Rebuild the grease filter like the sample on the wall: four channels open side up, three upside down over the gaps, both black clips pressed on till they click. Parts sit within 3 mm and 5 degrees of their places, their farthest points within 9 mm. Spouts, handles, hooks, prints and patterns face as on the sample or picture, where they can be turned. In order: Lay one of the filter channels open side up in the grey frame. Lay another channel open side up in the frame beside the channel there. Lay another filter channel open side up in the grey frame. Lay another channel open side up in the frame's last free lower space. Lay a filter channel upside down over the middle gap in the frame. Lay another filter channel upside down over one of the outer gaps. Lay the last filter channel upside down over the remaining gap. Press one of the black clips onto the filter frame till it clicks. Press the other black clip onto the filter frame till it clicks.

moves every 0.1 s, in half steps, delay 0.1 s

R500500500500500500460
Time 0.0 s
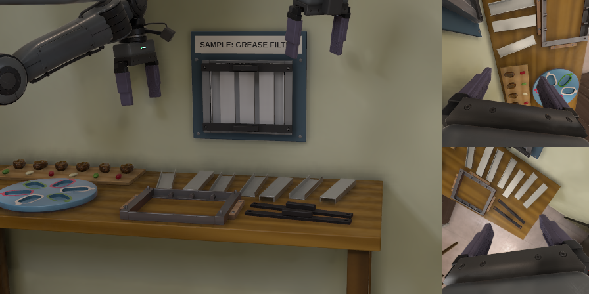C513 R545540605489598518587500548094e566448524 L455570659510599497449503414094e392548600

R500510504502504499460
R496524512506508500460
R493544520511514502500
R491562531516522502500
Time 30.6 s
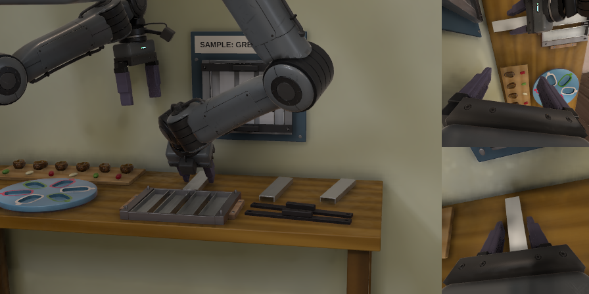C513 R487614652515571569598500479046e533543552 L455570660510599497449503414094e392548600

hold
hold
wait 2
R500484500
R499468498
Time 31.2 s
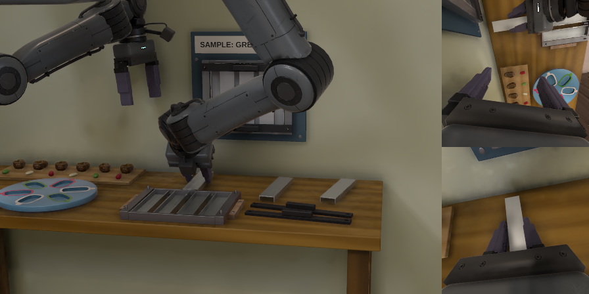C513 R487613652515571569598500479033e533543551 L455570659510599497449503414094e392548600

R499450487498500501500
R497442469496500500500
R492456441496500500500
R488478419496500501500
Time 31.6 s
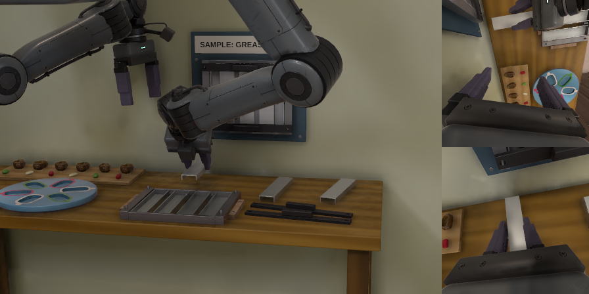C513 R486602647515572568598500479033e539539549 L455570660510599497449503414094e392548600

R485494407496500501500e508494465
R487500404
R487504404497500499500
R487506406496502500500
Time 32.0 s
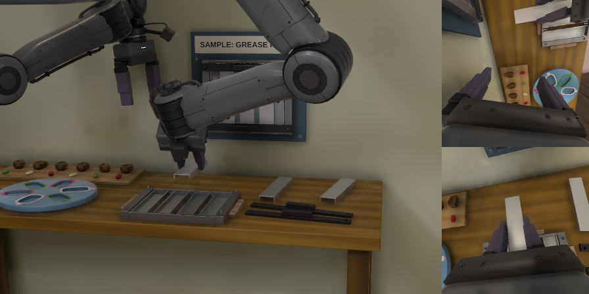C513 R483601626514574566598500479033e540538541 L455570659510599497449503414094e392548600

R486510413
R487516423498500501500
R492524452498500501500
R498526477
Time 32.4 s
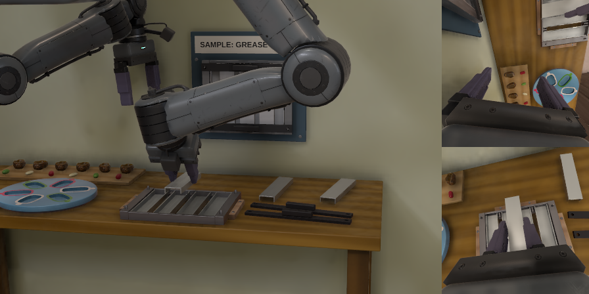C513 R480603608513576564598500479033e538539533 L455570659510599497449503414094e392548600

R498516494
R499506498
hold
hold
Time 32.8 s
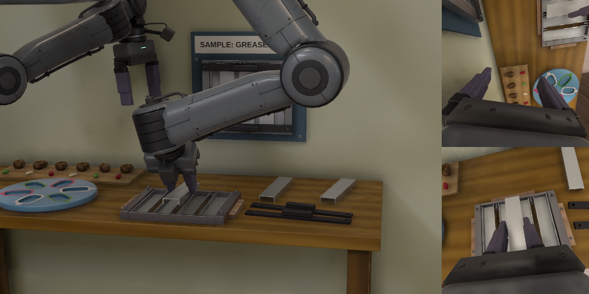C513 R480607607514576564598500479033e538539533 L455570659510599497449503414094e392548600

R501508502
R501516504
R501518504
R501520504502498499500
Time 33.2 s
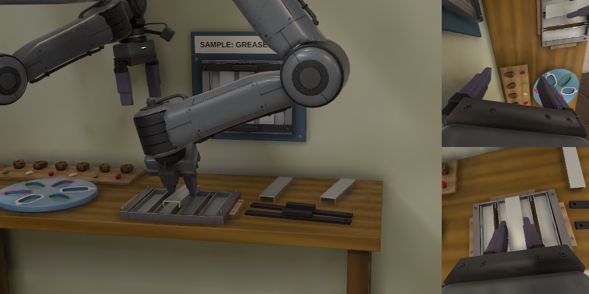C513 R481609607514576564598500479033e538539533 L455570659510599497449503414094e392548600

R501516502506500498500
R500512500510500498503
R497506497508500499500
R501502497506500498500
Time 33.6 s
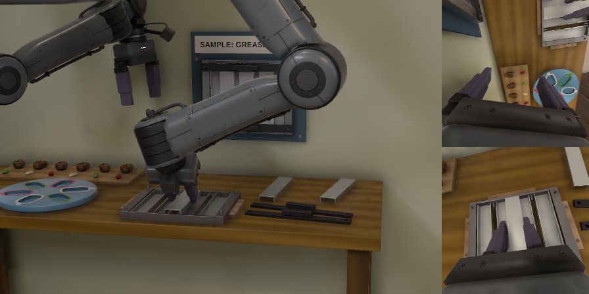C513 R480612608514572568598500479033e536540532 L455570659510599497449503414094e392548600

R500502500
hold
R500500500
hold
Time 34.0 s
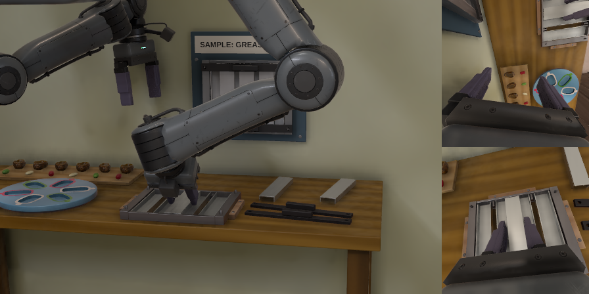C513 R481612607515571569598500479036e536541532 L455570659510599497449503414094e392548600

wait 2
R500486500
R502472499
R510458503500502500500
R524448506500506500510
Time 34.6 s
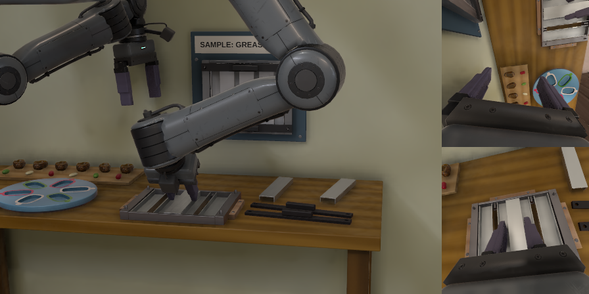C513 R481608607515571569598500479036e537540532 L455570659510599497449503414094e392548600

R555458515500508500500
R584476523500508500500
R601488527502508499500e572434515
R603498527502508499500
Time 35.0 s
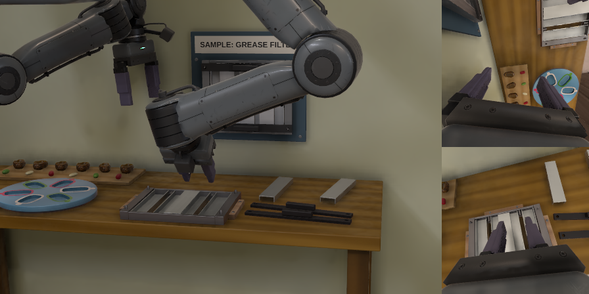C513 R495600611519571568596500473046e549529533 L455570659510599497449503414094e392548600

R601502527500508500500
R603504527500508500500
R604502526500508500500
R603502527500508500500
